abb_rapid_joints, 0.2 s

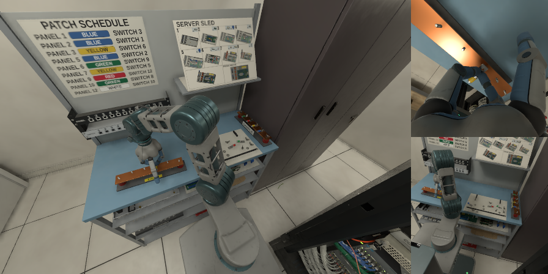R joints -5 -35 8 112 0 60 130, 483 232 93, 0 0 -100, 0 -100 0, 0, tips 0 -9 157, 103 0 153, 0 9 157, -103 0 154. Torso joints 550. Base. Camera 17 134 675, 67 -25 -70, -35 -94 0
MoveAbsJ [-5.3,-34.8,7.6,112.4,-0.1,60.0,129.9], vmax, fine, tool0;
g_MoveTo 0.0;
Set_thumb [0.0,-9.1,157.0];
Set_index [102.8,0.0,153.0];
Set_middle [0.0,8.8,157.0];
Set_ring [-102.7,0.0,153.6];
Set_torso [549.8];
Set_base [0.0,0.0,0.0];

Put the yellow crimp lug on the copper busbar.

MoveAbsJ [-5.2,-34.9,8.3,113.3,-0.1,58.4,129.6], vmax, fine, tool0;
Set_thumb [0.0,-4.4,154.4];
Set_index [102.4,0.0,153.2];
Set_middle [0.0,1.9,153.3];
Set_ring [-102.6,0.0,153.7];
Set_base [-0.1,0.0,0.0];
